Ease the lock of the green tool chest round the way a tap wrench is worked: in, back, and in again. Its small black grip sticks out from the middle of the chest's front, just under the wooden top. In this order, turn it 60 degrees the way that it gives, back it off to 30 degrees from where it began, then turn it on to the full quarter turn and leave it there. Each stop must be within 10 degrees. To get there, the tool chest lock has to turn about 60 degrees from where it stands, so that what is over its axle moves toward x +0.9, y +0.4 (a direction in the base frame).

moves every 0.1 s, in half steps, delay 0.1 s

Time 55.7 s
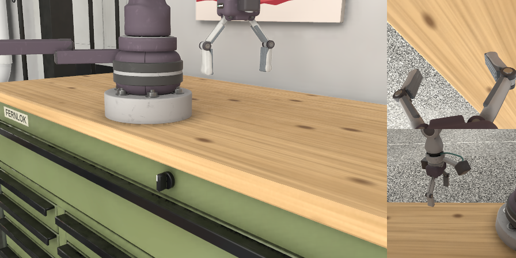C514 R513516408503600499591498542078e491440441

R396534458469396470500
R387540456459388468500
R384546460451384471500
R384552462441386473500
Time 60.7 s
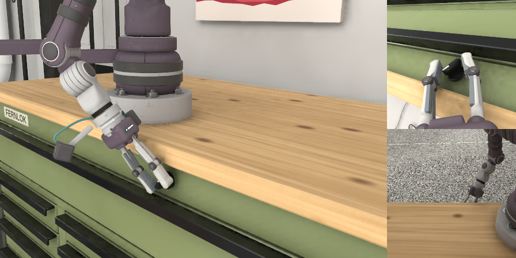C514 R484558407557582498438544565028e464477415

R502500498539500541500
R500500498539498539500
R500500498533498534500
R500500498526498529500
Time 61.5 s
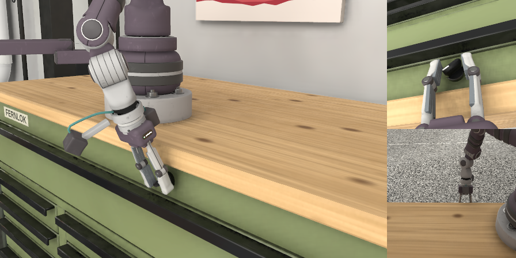C514 R484558407530592526431503572028e477473414

hold
hold
R498502500490498492500
R498502500480498484500
R498502500470498473500
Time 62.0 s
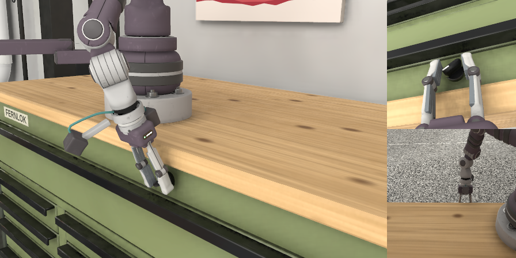C514 R484558407530592525431503572028e477473414

R496502503465498468500
R496502503462498465500e444510503
R496502503460498463500
R496502501462500465500
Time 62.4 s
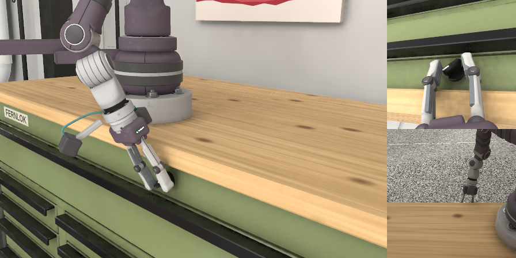C514 R484558407544589511433525570028e472473414

R498502500465500468500
R498502500475500479500
hold
hold
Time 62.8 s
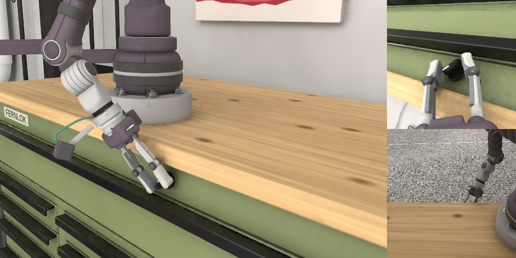C514 R484558407559581495439548563028e463477415

R500500500498500498500
hold
hold
R500500500505500505500
R500500498513500512500
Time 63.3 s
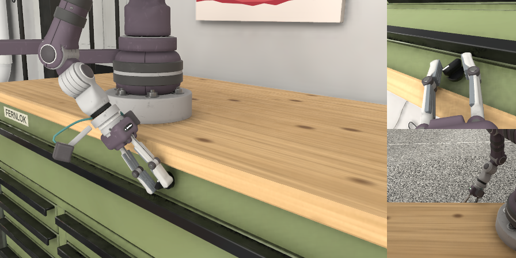C514 R484558407561579493440551562028e462478415

R500500498523500522500
R500500498531500530500
R500500498536500536500
R502500498539500539500
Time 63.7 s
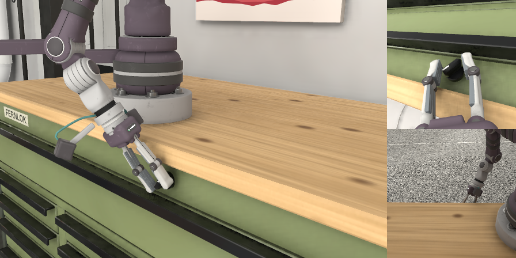C514 R484558407552586503435536567028e468474414

R502500498539500539500
R502502498539500539500
R502502498539500539500
R500502498539500539500
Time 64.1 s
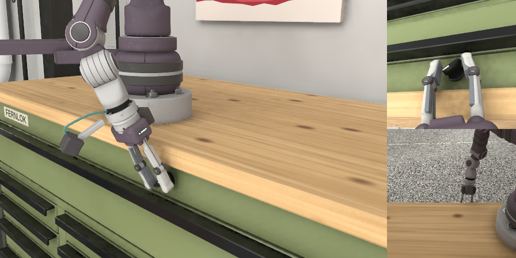C514 R484558407534591522431508572028e476473414

R500502500539500539500
R500502500539500539500
R500502500539500541500
R500502500539498539500
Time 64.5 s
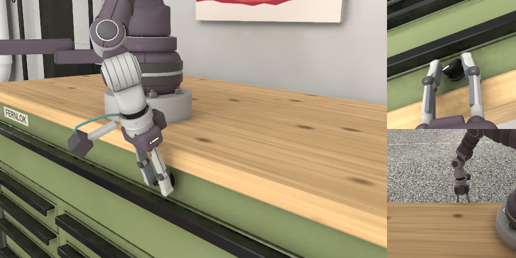C514 R485558406517590539432482571028e478476413

R500502500533498534500
R500502500528498527500
R498502500518498519500
hold
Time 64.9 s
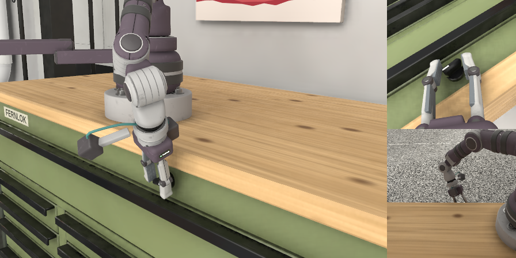C514 R485558406501583556438457565028e480486413

hold
hold
hold
hold
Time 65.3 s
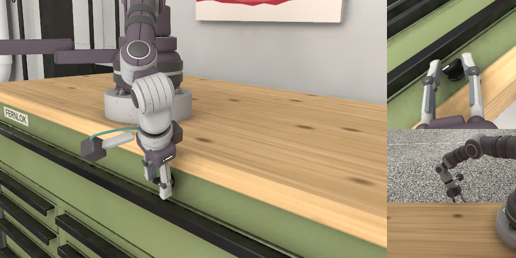C514 R485558406497581559440452563028e480490414

R498502502500498500518
hold
hold
hold
hold
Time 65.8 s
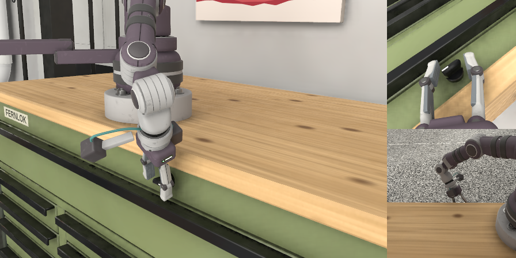C514 R485558406497581559439451563038e480490414

R500500500500500500500
R500498498
R498492490493500497500
R494480483486498493500
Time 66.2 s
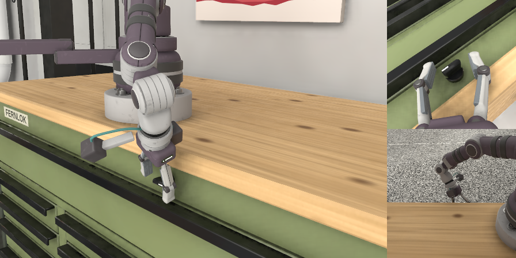C514 R485558406497581559439452563046e480490414

R492464471473498487500
R488446462464496483500
R487434458457496480500
R487426458455496479500
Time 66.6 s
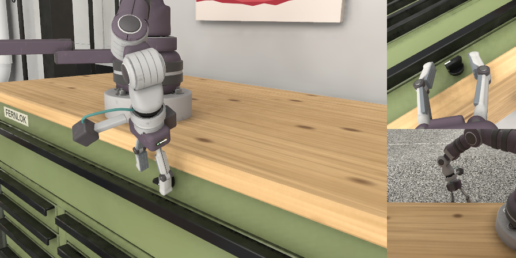C514 R483552402501588547435465568046e480481413

R489432464457496480500
R490442471460496482500
R492462481471498488500
hold
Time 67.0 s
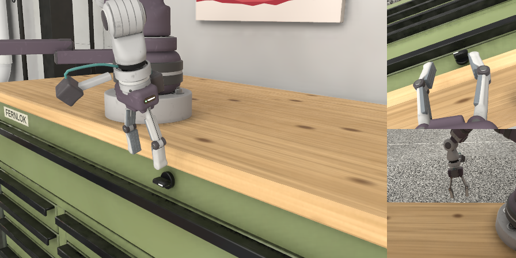C514 R482542396510596526431488572046e481466416

R499492496
hold
hold
R500500500
